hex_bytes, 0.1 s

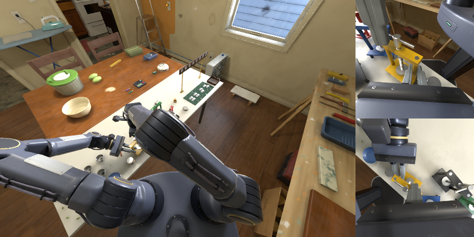R -250 623 334, -26 97 -3, -12 0 99, 0. L -266 703 274, 85 53 -4, -5 0 -100, 12. Camera 768, 0 81 59, 100 0 0

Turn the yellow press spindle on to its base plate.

7A67A67EE800800800FDC800800800800800800FFF
